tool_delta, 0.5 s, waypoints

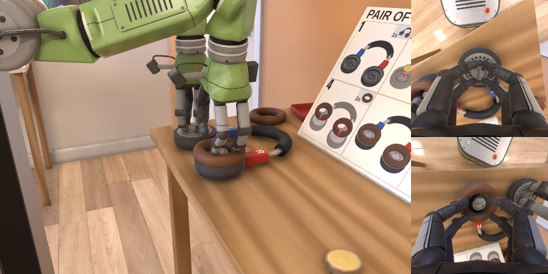R 18 246 607, -8 97 23, -32 -24 91, 39, tips 18 -27 146, 18 27 147, -18 27 147, -18 -28 147. L -32 272 741, 0 100 1, 17 -1 99, 3, tips 19 10 145, 18 -9 146, -18 -12 146, -18 12 146. Base. Camera 317, -1 38 93, 100 3 0

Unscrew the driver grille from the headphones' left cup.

R502499506499501499507t500494502i500500500m500500500r500498501 L500500500499500373497t499495498i500512495m500512496r500487495 B500500500
